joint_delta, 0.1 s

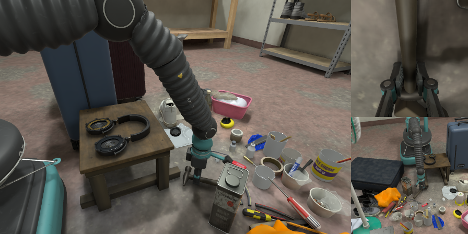R joints -1 77 73 0 30 -141, 701 6 27, 0 0 -100, -63 -78 0, 19. Torso joints 53. Camera 420 -386 585, 36 77 -53, 91 -40 3

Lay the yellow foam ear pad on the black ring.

R493494492500514562481
